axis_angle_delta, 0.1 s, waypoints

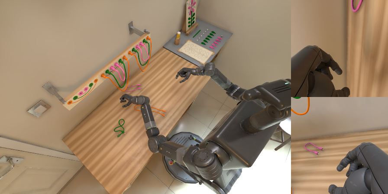R 463 -178 204, 13 70 -70, 98 -18 0, 18, tips 15 24 124, 15 70 126, 7 44 74, -10 40 66, -22 39 59. L 662 243 75, 26 71 -65, -95 30 -5, 16, tips 15 -25 124, 15 -69 125, 7 -43 74, -10 -40 66, -21 -40 59. Base. Camera 157 426 1100, 36 -31 -88, -68 -73 -2

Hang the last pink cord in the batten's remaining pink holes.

right position: 0.0 0.8 0.1; rotation: -0.94 0.19 -0.28 0.1; gripper: 1.8; thumb: 0.0 0.0 0.0; index: 0.0 0.0 -0.1; middle: 0.0 0.0 -0.1; ring: 0.0 0.0 -0.1; little: 0.0 0.0 -0.1
left position: 0.0 0.6 -0.2; rotation: -0.86 -0.37 -0.35 0.4; gripper: 1.6; thumb: 0.0 0.0 0.0; index: -0.1 0.0 0.0; middle: 0.0 0.0 0.0; ring: 0.0 -0.1 0.0; little: 0.1 0.0 -0.2
base: 0.9 -4.7 -2.5
